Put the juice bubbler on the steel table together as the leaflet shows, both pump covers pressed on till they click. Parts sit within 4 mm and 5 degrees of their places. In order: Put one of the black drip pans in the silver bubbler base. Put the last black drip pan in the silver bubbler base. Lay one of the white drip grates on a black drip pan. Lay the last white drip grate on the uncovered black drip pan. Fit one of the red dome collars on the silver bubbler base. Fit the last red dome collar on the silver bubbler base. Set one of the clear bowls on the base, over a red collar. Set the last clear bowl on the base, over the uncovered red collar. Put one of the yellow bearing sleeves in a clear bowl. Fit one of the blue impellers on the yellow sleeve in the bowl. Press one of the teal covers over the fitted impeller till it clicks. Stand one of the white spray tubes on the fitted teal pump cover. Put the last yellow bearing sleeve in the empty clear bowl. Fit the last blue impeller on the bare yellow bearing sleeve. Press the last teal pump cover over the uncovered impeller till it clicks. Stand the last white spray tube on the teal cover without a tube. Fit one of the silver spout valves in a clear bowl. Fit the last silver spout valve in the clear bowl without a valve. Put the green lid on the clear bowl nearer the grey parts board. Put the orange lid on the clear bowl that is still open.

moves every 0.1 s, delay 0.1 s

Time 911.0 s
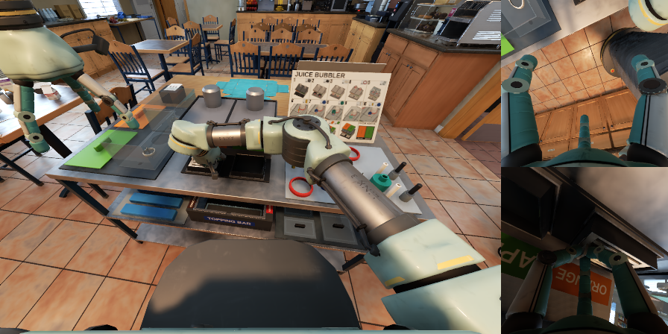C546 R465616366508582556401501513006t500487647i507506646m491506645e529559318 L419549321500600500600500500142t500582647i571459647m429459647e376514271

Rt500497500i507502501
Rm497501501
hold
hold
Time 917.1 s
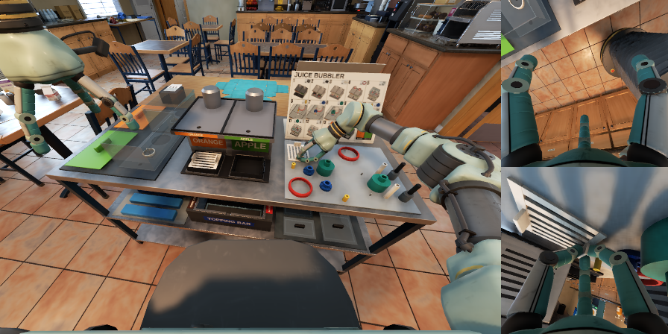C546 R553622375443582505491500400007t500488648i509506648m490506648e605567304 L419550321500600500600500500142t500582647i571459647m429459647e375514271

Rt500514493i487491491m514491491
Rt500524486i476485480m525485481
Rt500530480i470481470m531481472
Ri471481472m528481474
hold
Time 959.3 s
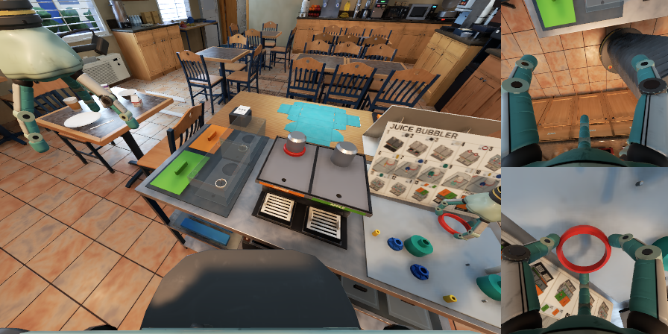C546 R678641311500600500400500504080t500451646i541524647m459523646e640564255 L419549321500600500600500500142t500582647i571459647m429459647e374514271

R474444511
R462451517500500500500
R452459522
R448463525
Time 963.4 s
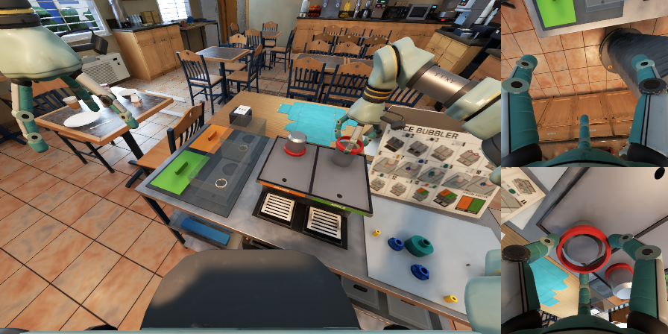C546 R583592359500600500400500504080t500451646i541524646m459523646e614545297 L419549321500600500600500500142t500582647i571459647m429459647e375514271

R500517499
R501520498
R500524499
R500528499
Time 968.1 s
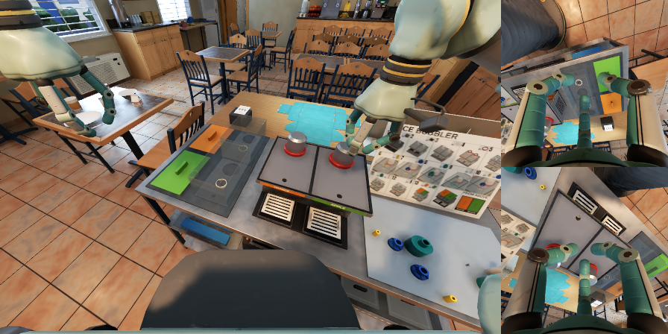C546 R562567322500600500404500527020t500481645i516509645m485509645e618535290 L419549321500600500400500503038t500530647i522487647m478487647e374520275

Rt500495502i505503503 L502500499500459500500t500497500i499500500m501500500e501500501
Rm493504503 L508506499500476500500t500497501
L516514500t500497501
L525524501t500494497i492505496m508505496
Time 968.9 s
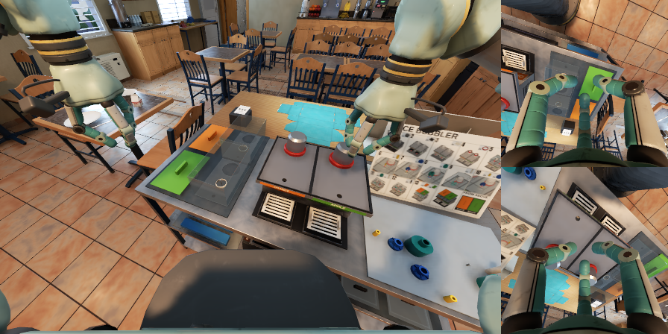C546 R562567322500600500404500527027t500478646i519511647m481511647e618535290 L430561322500600499410500456029t500524646i519489646m481489646e376526283

L519517500
L511509499
hold
hold
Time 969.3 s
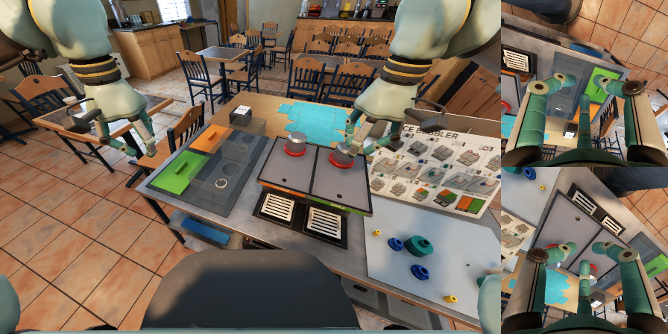C546 R562567322500600500404500527027t500478646i519511647m481511647e618535290 L437567322500600500410500456031t500524647i520488646m479488646e379530289

R500499498
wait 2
B500502495
L500499499 B500506486
B499511474
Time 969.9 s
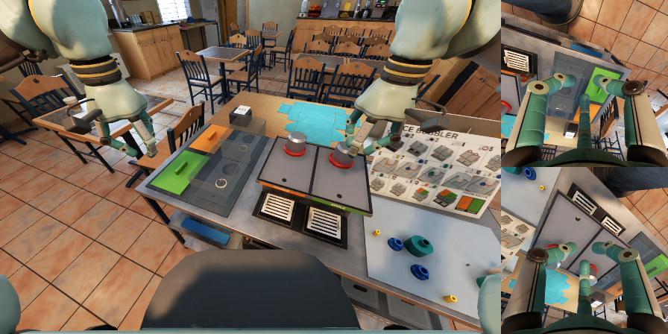C546 R562567322500600500404500527027t500478646i519511647m481511647e618535290 L437567322500600500410500456031t500524647i521488646m479488646e379530289

B499516463
B499520453
B499524444
B499527436
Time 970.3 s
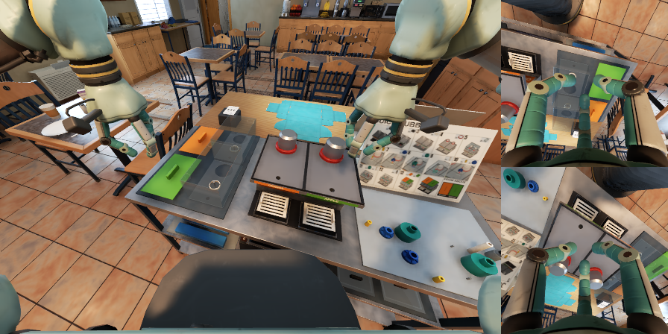C546 R562567322500600500404500527027t500478646i519511647m481511647e618535290 L437567323500600500410500456031t500524647i521488646m479488646e379530289

B499531428
B499533422
B499535418
B500536415
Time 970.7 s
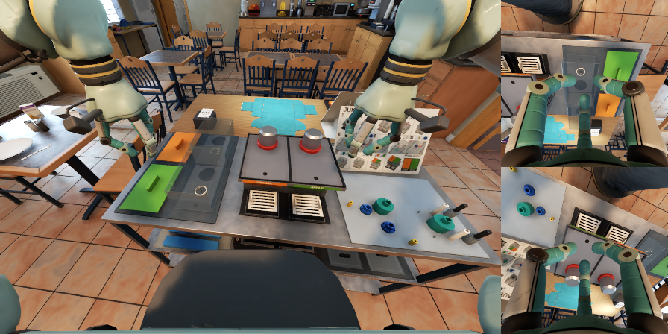C546 R562567322500600500404500527027t500478646i519511647m481511647e618535290 L437567323500600500410500457031t500524647i521488646m479488646e379530289

B500537413
B500537413
B500537415
L500499499 B500535417
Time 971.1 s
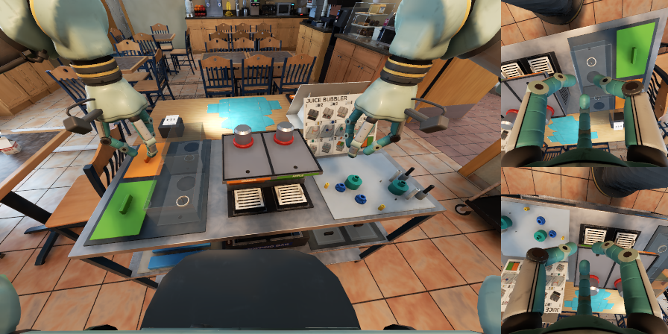C546 R562567322500600500404500527027t500478646i519511647m481511647e618535290 L437567323500600499410500457031t500524647i521488646m479488646e379530289

B499533421
B499531427
B499528434
B499525442
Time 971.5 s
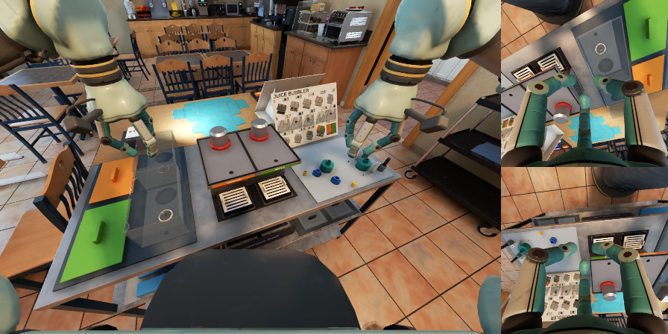C546 R562567322500600500404500527027t500478646i519511647m481511647e618535290 L437567323500600499410500457031t500524647i521488646m479488646e380530289

B499521451
B499517461
B500512471
B500507483
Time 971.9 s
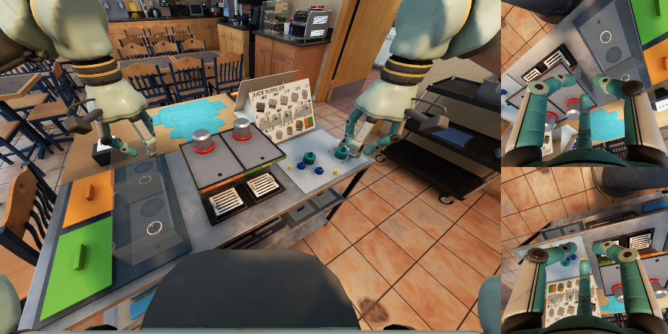C546 R562567322500600500404500527027t500478646i519511647m481511647e619535290 L437567323500600499410500457031t500524647i521488646m479488646e380530289

hold
hold
hold
hold
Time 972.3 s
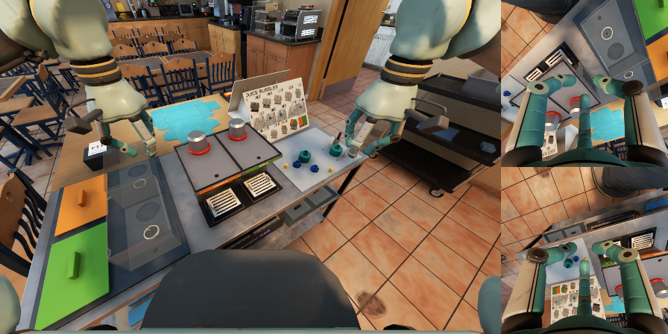C546 R562567322500600500404500527027t500478646i519511647m481511647e618535290 L437567323500600499410500457031t500524647i521488646m479488646e379530289

hold
hold
L491504503501500500500
L482509507502499500500
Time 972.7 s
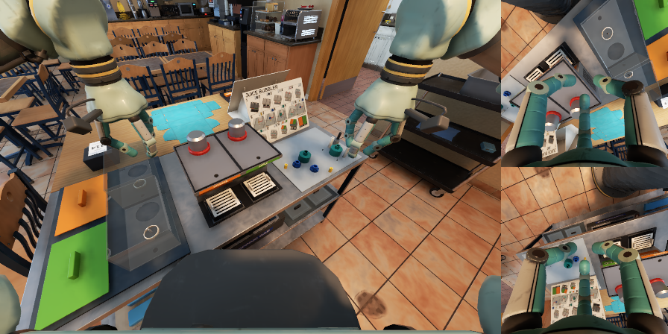C546 R562567322500600500404500527027t500478646i519511647m481511647e618535290 L437567323500600500410500457031t500524647i521488646m479488646e379530289

L470515512503499500500
L463517515504498499500
L455521519505498499500
L451524521506498499500
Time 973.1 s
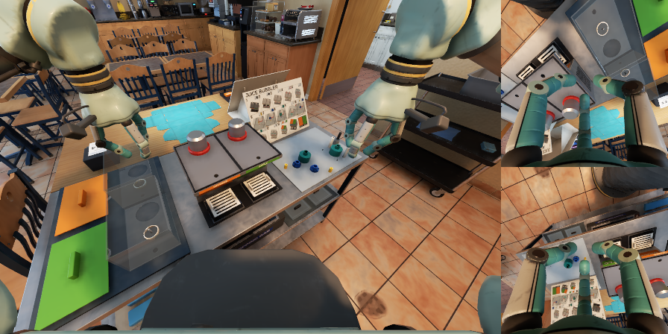C546 R562567322500600500404500527027t500478646i519511647m481511647e618535290 L428571327501600502410502456031t500524647i521488646m479488646e374534285

L448527522506498500500
L447527523506498500500
L446527523506498500500
L446527523506498499500
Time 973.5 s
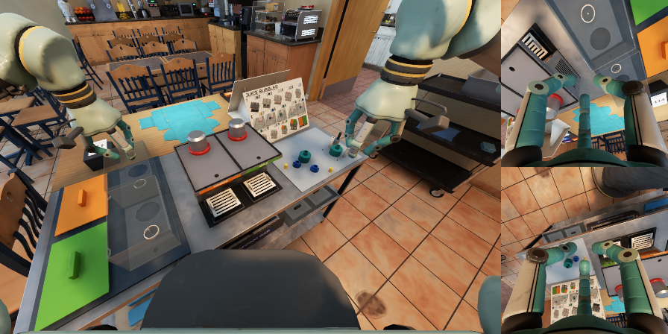C546 R562567322500600500404500527027t500478646i519511647m481511647e618535290 L410581335502600509412506453031t500524647i521488646m479488646e367542277

L446527523506498499500
L447527524506498500500
L447526524506498500500
L447525524506498500500
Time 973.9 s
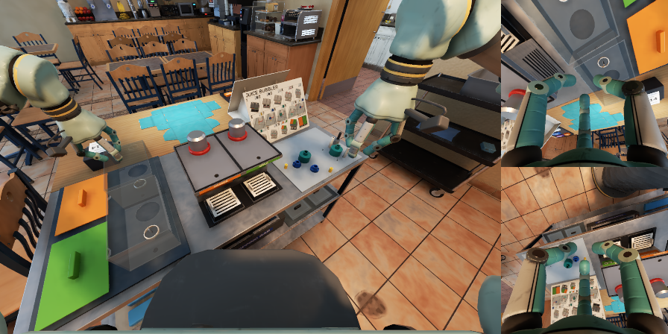C546 R562567322500600500404500527027t500478646i519511647m481511647e618535290 L391591344503599516413510452031t500524647i521488646m479488646e363548271

L446525523506498500500
L447524523507498500500
L448523523507498500500
L451522522507498500500
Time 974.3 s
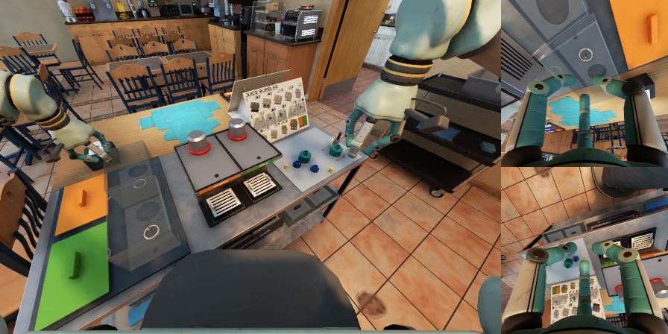C546 R562567322500600500404500527027t500478646i519511647m481511647e618535290 L371601353503597522414514451031t500524647i521488646m479488646e362553270

L459522519505498500500
L469523515504498500500
L481522509503499500500
L491520504
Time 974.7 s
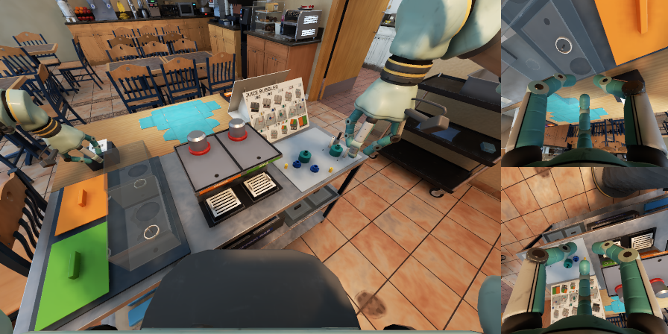C546 R562567322500600500404500527027t500478646i519511647m481511647e619535290 L355610361503596528415518450031t500524647i521488646m479488646e364557274

L498512501
hold
hold
hold
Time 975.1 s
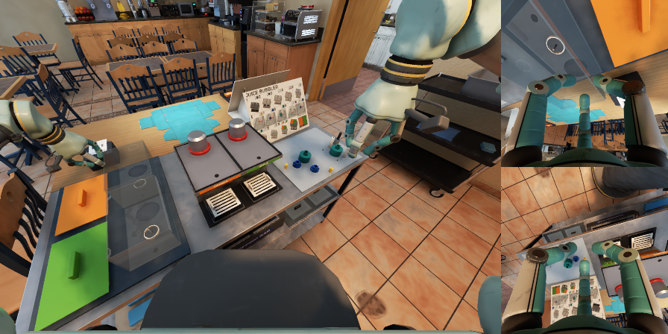C546 R562567322500600500404500527027t500478646i519511647m481511647e619535290 L353616362503595530416519450031t500524647i521488646m479488646e365560275

hold
hold
hold
L502498498
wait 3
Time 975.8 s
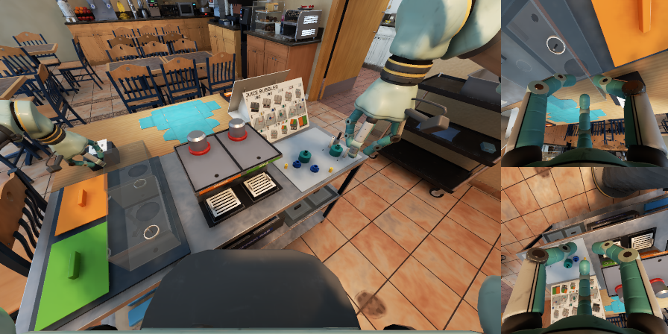C546 R562567322500600500404500527027t500478646i519511647m481511647e618535290 L353616362503595530415518450031t500524647i521488646m479488646e365560275

L501498499
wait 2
L505506498500498500500
L508515497500497500500
L508526497500497500500
L505531498
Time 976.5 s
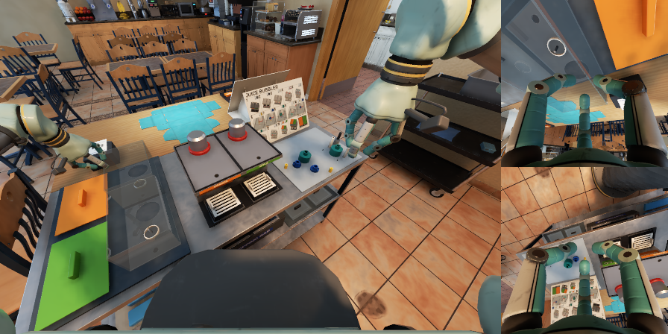C546 R562567322500600500404500527027t500478646i519511647m481511647e618535290 L354619362502595530417518448031t500524647i521488646m479488646e365561275

L502535498e503512504
L501535499
L500531498
L501526498t500496500i497501501m503501501
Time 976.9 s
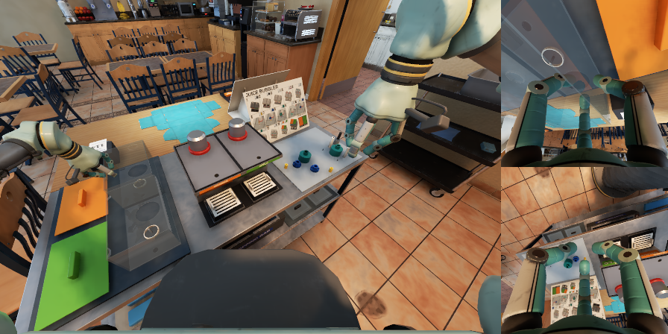C546 R562566322500600500404500527027t500478646i519511647m481511647e618534290 L355632362502595530417518447031t500524647i521488646m479488646e365565275

L500521498t500495500i497502501
L499516498t500495500i496502500m504502500
L499509498t500495500i495503500m505503500
Lt500495500i495503500m505503500
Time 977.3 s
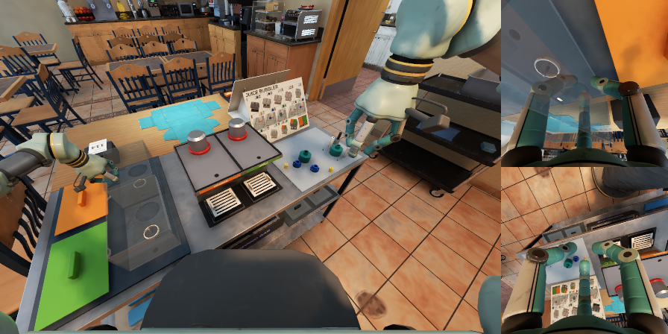C546 R562566322500600500404500527027t500478646i519511647m481511647e618534290 L354640361502595530417519447023t500519647i517490647m483490647e366569275

Lt500495500i495503500m505503500
Lt500495500i495503500m505503500
Lt500495500i495503500m505503500
Lt500495500i495503500m505503500
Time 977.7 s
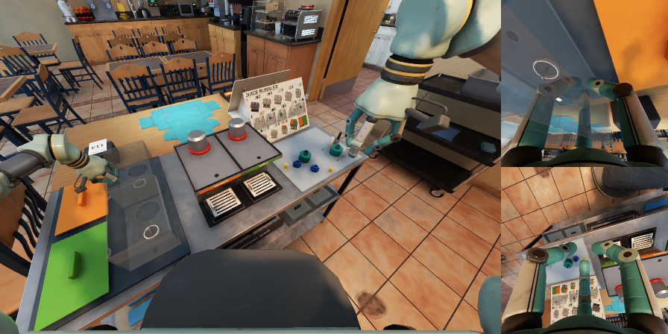C546 R562566322500600500404500527027t500478646i519511647m481511647e618534290 L354640361502595530417518447010t500513647i512493647m488493647e366569275

Lt500500499i494503499m505503499
Lt500501499i494503499m506504499
Lt500493497i493504496m507505496
Lt500481491i483511487m518511487
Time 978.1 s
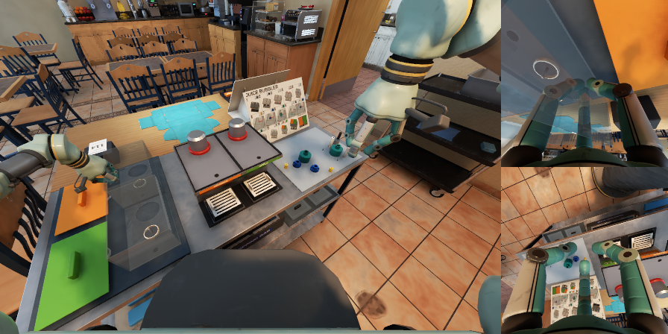C546 R562566322500600500404500527027t500478646i519511647m481511647e618534290 L354640361502595530417518447003t500513647i507496647m493495648e366569275

Lt500473484i472516475m528517475
L501496498t500472481i470518471m530518472
L501487498t500473482i471518472
L502475498
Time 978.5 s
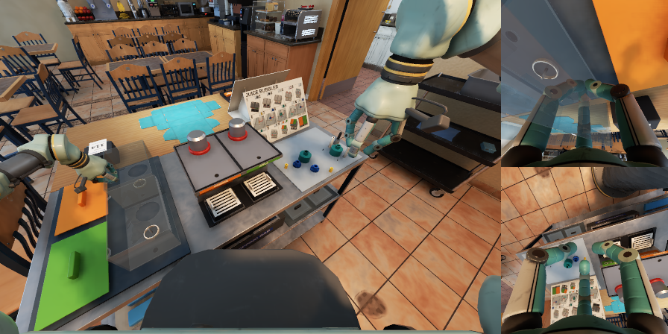C546 R562566322500600500404500527027t500478646i519511647m481511647e619534289 L354640361502595530417518447000t500509646i505496646m495496646e366569275

L501461499m528519473
L502451499
L501441499
L501436498
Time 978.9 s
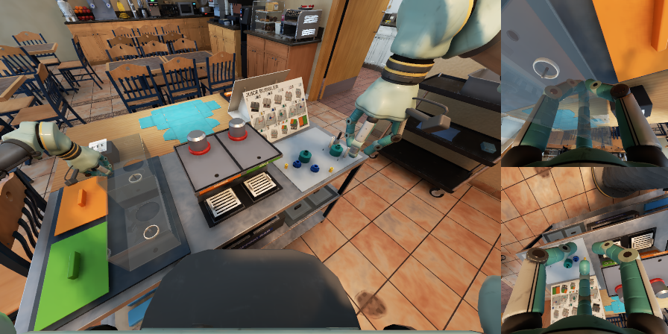C546 R562566322500600500404500527027t500478646i519511647m481511647e619534289 L354628361501596529417517447000t500509646i505497646m495496646e365565274

L502432498i471519472
L504432497
L508433494
L513435489m528519474
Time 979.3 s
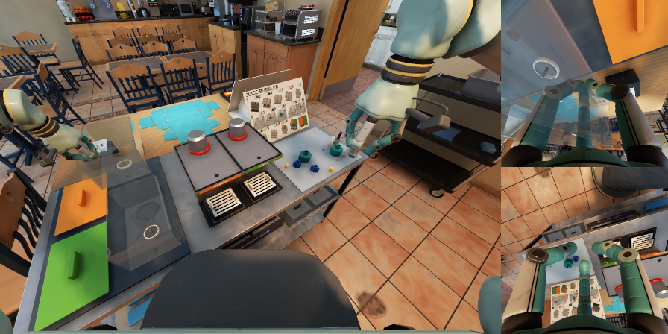C546 R562566322500600500404500527027t500478646i519511647m481511647e619534289 L354605361501596530417517447000t500509646i505497646m495496646e364556273

L521439482i472519472
L528444476
L536451471
L543458469
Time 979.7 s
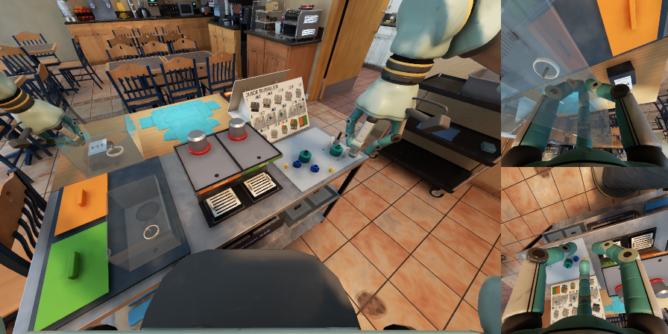C546 R562566322500600500404500527027t500478646i519511647m481511647e619534289 L362585355501596530417517447000t500509646i505497646m495496646e363548269

L550464473
L556470480
L560476491
L563483500
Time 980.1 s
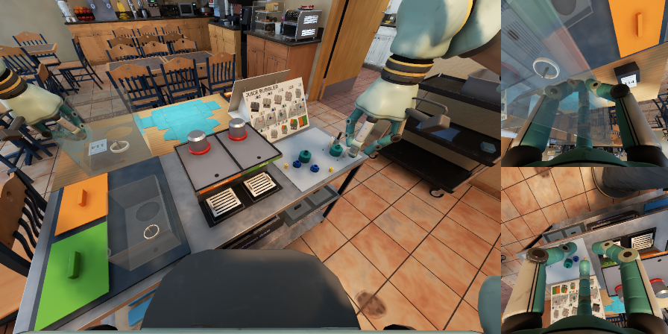C546 R562566322500600500404500527027t500478646i519511647m481511647e619534290 L379573346501595530417517447000t500509646i505497646m495496646e361544265

L565489509e516489529
L564494515e520489534
L563496518
L563497519
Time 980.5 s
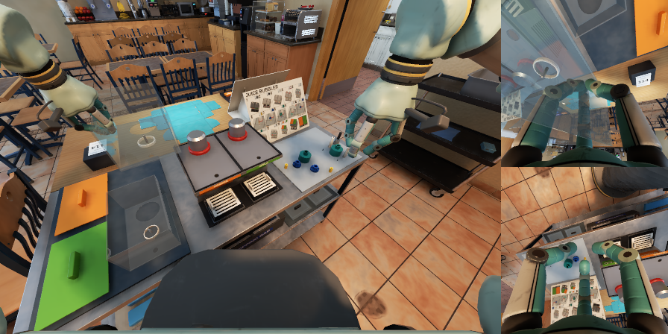C546 R562567322500600500404500527027t500478646i519511647m481511647e618534289 L401571350501596529417517447000t500509646i505497646m495496646e366540274

L563497518t501473482i472520472m527519474
L563497518
L562497519
L562497519
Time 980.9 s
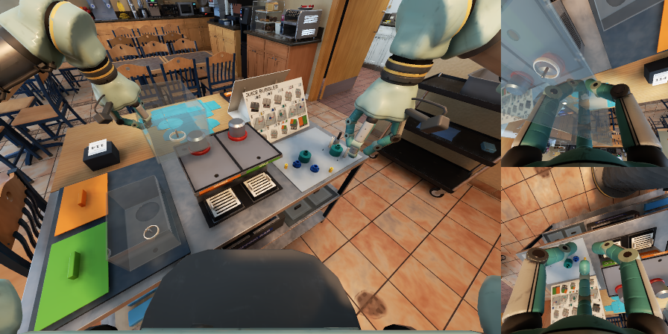C546 R562567322500600500404500527027t500478646i519511647m481511647e618534289 L423571357501596529417517447000t500509646i505497646m495496646e376537288

L562496519
L562496518
L561497518
L561497519
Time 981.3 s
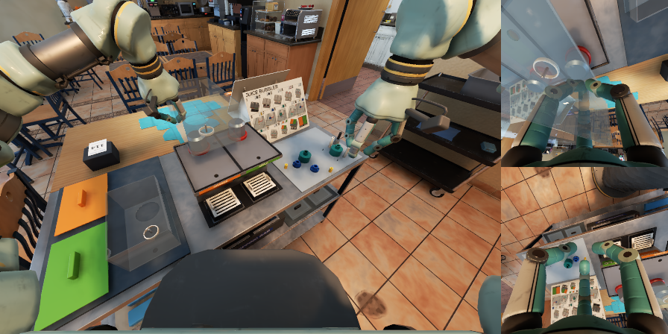C546 R562567322500600500404500527027t500478646i519511647m481511647e618534289 L445571364501596529417517447000t500509646i505497646m495496646e391535301

L561497519t501473482i472521472m526519475
L560498519
L556502517
L548508514
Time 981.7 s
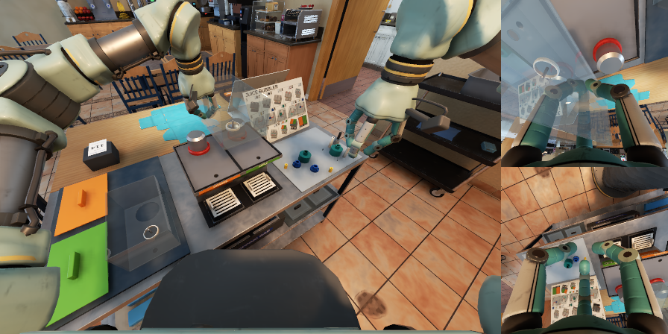C546 R562567322500600500404500527027t500478646i519511647m481511647e618534289 L467571371501596529417517447000t500509646i505497646m495496646e410534311

L531518508
L515527503
L502533500
L498533499
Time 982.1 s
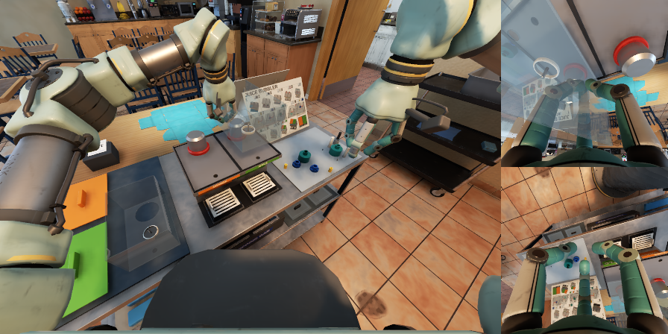C546 R562567322500600500404500527027t500478646i519511647m481511647e617534289 L478579374501596529417517447000t500509646i505497646m495496646e421537316

L498529499
L500522498t501473481i472521471m525519476
L500512498501500498500t501473481
Lt501473481
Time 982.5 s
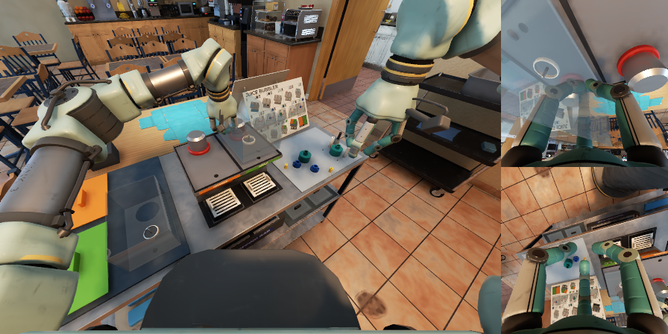C546 R562567322500600500404500527027t500478646i519511647m481511647e618534289 L478590375501596529417517447000t500509646i505497646m495496646e420545317

L499497498502500497500t501473482
Lt501473482m525519477
Lt501473482
Lt501473481
